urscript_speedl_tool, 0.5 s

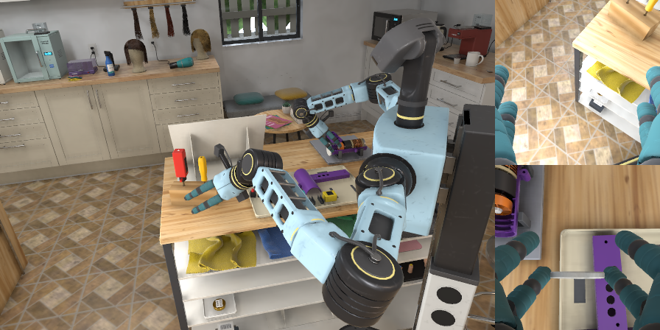R 322 653 1410, 62 78 10, 17 -1 -99, 63, tips 19 -40 131, 19 39 131, -19 32 131, -19 -33 132. L -115 477 778, -55 61 57, 72 0 70, 112, tips 19 66 131, 19 -66 131, -19 -66 131, -19 66 131. Base. Camera 793, -3 46 89, 100 6 0

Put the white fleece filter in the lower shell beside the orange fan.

speedl(in_tool([0.117, -0.186, 0.067, 0.01, 0.00, -0.02]), a=5) # right
rq_move(111) # right
set_thumb([0.000, 0.000, 0.000]) # right
set_index([0.000, 0.000, 0.000]) # right
set_middle([0.000, 0.000, 0.000]) # right
set_ring([0.000, 0.000, 0.000]) # right
speedl(in_tool([0.000, 0.001, 0.000, 0.00, 0.00, 0.00]), a=5) # left
rq_move(0) # left
set_thumb([0.000, 0.000, 0.000]) # left
set_index([0.000, 0.000, 0.000]) # left
set_middle([0.000, 0.000, 0.000]) # left
set_ring([0.000, 0.000, 0.000]) # left
set_base([0.000, 0.000, 0.000])
